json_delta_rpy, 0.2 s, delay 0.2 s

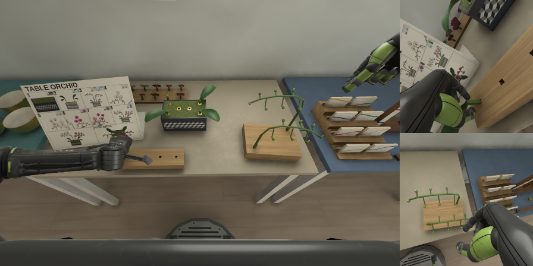R 421 -366 426, -21 42 -88, 70 -56 -44, 11, tips 15 28 125, 15 66 125, 6 43 74, -10 40 66, -22 39 59. L 420 316 74, 3 37 -93, -100 -2 -3, 7, tips 15 -31 124, 15 -63 125, 6 -44 74, -10 -40 66, -22 -39 60. Base. Head 0 54. Camera 95 -1 682, 58 0 -81, 0 -100 0

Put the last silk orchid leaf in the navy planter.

{"left": {"grip": 0.00, "index": {"index_x": 0.2, "index_y": 1.5, "index_z": 0.0}}}
